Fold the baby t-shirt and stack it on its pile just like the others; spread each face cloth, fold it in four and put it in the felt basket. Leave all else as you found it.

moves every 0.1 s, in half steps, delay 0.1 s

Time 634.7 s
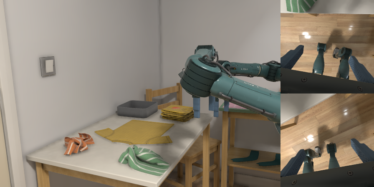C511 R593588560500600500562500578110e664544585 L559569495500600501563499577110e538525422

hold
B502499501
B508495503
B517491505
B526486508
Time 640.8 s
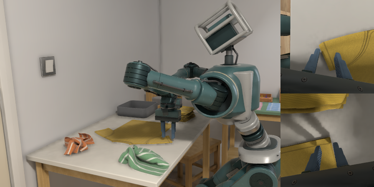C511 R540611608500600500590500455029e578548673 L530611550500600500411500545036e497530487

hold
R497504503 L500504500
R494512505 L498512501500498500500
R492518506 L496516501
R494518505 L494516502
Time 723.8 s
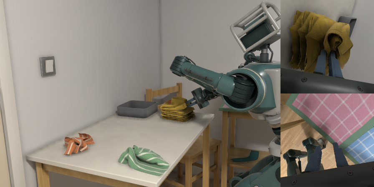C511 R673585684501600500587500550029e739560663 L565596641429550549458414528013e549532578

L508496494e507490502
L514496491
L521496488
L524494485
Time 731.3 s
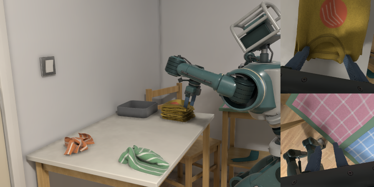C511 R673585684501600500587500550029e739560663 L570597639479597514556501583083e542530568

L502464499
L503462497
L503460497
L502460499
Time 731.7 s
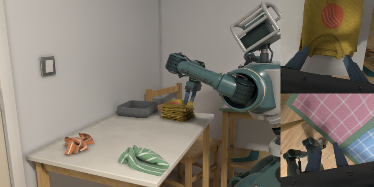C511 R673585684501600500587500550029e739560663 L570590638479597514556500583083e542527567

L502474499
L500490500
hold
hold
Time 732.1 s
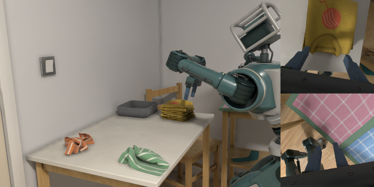C511 R673585684501600500587500550029e739560663 L570584638479597514556500583083e543525566

hold
B503504503
B507509508
B512516514
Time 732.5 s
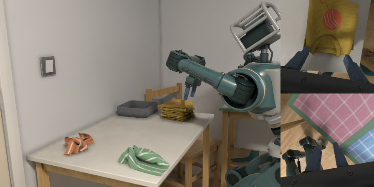C511 R670585684501600500586500551029e735560663 L568584637478597514556501583083e540525564

B517522519
B521527523
B523530526
B525534529
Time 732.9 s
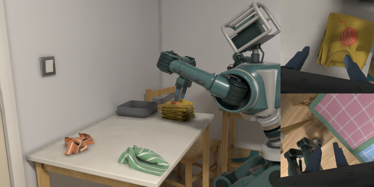C511 R652585683501600500583500556029e722560665 L552584630478597512551501586083e531525557

L500500500 B526535530
B526535531
B526535530
B525533528
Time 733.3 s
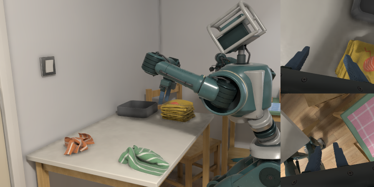C511 R622585678501600500578500563029e694560666 L528584616477597510543500590083e514525542

B522529525
B518525522
B514519517
B511514512
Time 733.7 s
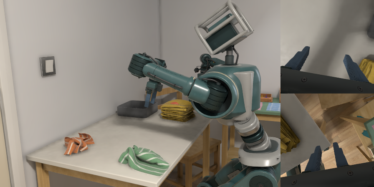C511 R598585671501600500572499569029e666560665 L509584602476597509536500593083e498525526

B506507507
hold
hold
hold
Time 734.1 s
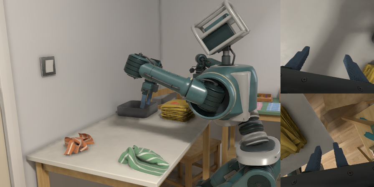C511 R594585670501600500571499570029e663560665 L506584600476597508534500594083e496525523

hold
hold
R474492485498498501500 L492498475500496497497
R447484469495496504500 L486498449500490494492
R433482457494494502500 L481498435502488493500
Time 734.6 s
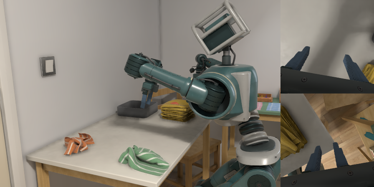C511 R590584668500600499571501571029e658558669 L505584597477597508532500595076e495525518

R431482456493492504500 L483498433502488493495
R432482453494492505500 L483496430501488492500
R431484449494494505500 L485496426501488492494
R430486444491494505500 L485498424501486492500
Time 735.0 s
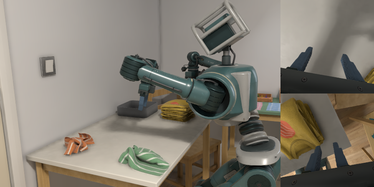C511 R577580660498600495567505574029e648553674 L501583584481598507525497597070e493526507

R431488440491492505500 L485500421501484492495e503508419
R436492436492492506500 L487500419501484492500e508506417
R439496431491492508500 L487500417499484493497
R441500424488494507500e436476507 L488500411499480493500
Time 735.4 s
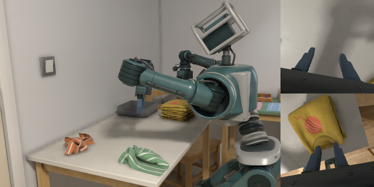C511 R562578647495599489563512577029e632547680 L498583567487599507513495599059e493528489

R442502418486494509500e436478504 L490502404499476493496
R440502417488494510500e430482501 L492502397498474494500
R441504414485494510500e426484497 L493502396498474494500
R440506410485494510500 L495502392498472494500
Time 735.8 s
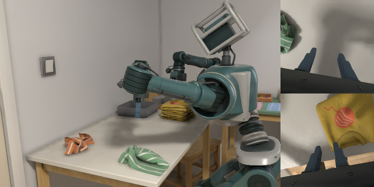C511 R550578630490597480558522578029e617543681 L495583547490599504497495600052e498532469

R440506407485492510500 L497504390498472494494
R441508408485492510500 L500504395498474494500
R441508408486494512500e421494480 L503504398499474493497
R443510407486494512500e423494476 L507506403499474493500
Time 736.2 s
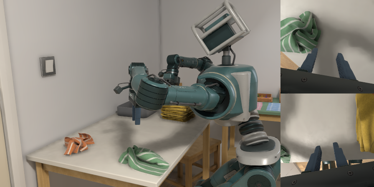C511 R536580610485594469552535578029e599541679 L494584523494600502476497597046e510541448

R444510406483494511500e423500471 L509506409498472494497
R450512409485494510500 L511506420498474494500
R452514409485494510500 L514508430498476494500
R457516408486496512500 L518512438497480497500
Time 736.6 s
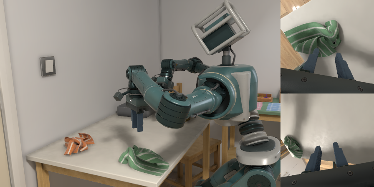C511 R525582590480589458546546576029e582540673 L496585504499600501457498590040e524551436

R461520407486498512500 L519516442499484498496
R468526406485498510500e439514455 L522520445499488498500
R473528413485498510500 L521522451499490498500
R483520446 L512514471498492501500
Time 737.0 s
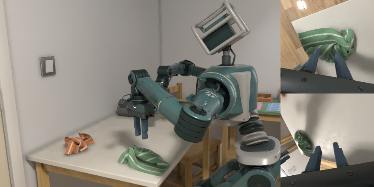C511 R516587569475582449540557572029e567544664 L500588491500600501446500584036e536559429

R493506482
L500500500
hold
hold
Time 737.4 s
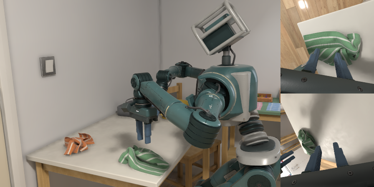C511 R514589562473579445538561570029e562545660 L501590487500600500443500582036e541562428

hold
R500502503
R500502503
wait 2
R490514464493500504500 L510514484502496499500
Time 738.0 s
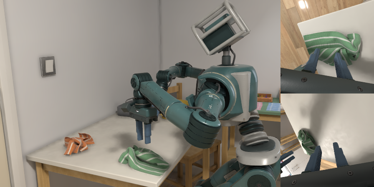C511 R514589562473579445538561570029e563545660 L501590487500600500443500582036e541562428

R482528426488498507500 L518528466502492499497
R482534410486498509500 L523536459500488500500e563520488
R481532419486498509500 L523534465498488501496e560504491
R482532429486498509500 L521530475499490498500e556494489
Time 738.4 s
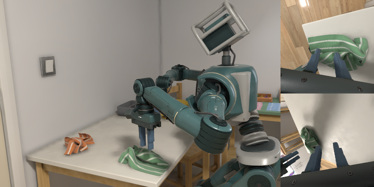C511 R511594550470574440535567566029e556550653 L504595481500600501439500579033e549565426

R481530435488500507500 L519530479499490498500e550490492
R484526443492500506500 L517532483e545486494
R484524450495500504500 L517532486500496500500e543484495
R487522456496500501500 L515530490
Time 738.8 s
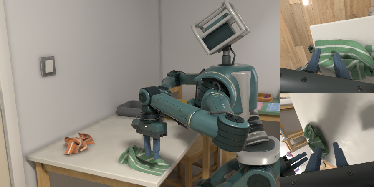C511 R508600536467567434530574560029e549557644 L508602476501600500434500575032e560563424

R488522461496500501500 L514532491500498500500
R487522466497500503500 L509532492500496500500
R488518471497500503500 L509528495
R494510484 L506518498
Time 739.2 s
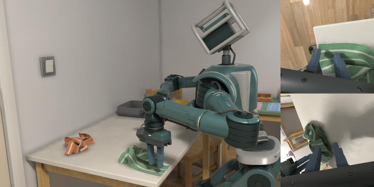C511 R505605527466565432529576558029e545562636 L511609474501600500432500573032e567561424

R499504496498500501500
R500500500 L500500500
hold
hold
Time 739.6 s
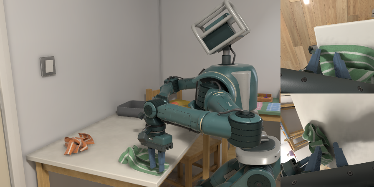C511 R504607525466564431529577557029e545564635 L511611474501600500432500573032e568561424

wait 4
R496504493
R494508487 L498500501498500501500
R492510481 L498502501
R490508479 L498502501
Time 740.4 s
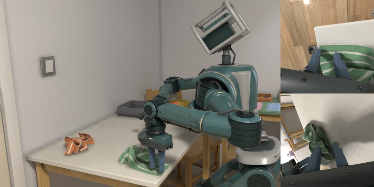C511 R503607523466564431529577557029e544564633 L511611474500600500432500573032e568561424

R491506476 L497504500
R489502475 L497504500
R487502475 L498504501
R487500475 L498504501
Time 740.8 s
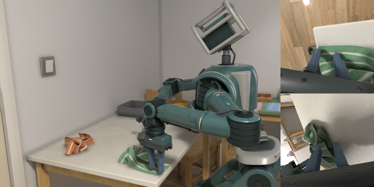C511 R501609518466564431529577557029e542565628 L511612474500600500432500573032e567561424

R488500476
R490500479 L498502501500498500500
R495500488
hold
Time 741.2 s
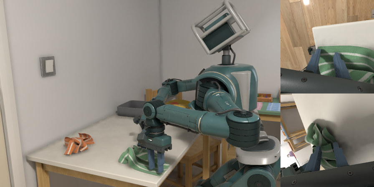C511 R498609513466564431529577557029e541566622 L510613474500600500431500573032e567561424

hold
R500500500500500500485
hold
hold
hold
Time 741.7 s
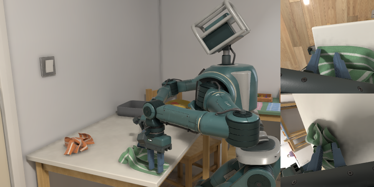C511 R498609513466564431529577557015e541566622 L510613474500600500431500572032e566561424

hold
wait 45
R500500500500500500493
R500500500500500500493
R500500500500500500490
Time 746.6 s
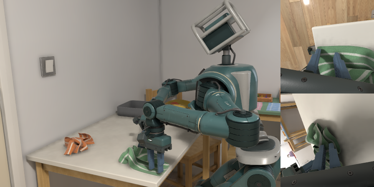C511 R498609513466564431529577557005e541566622 L510613474500600500431500572032e567561424

hold
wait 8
L499502498
L499508498
L500512500
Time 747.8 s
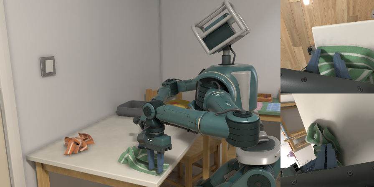C511 R498609513466564431529577557002e541566622 L510613474500600500431500572032e567561424

L500510500
L500508500
L499508498
L500508500
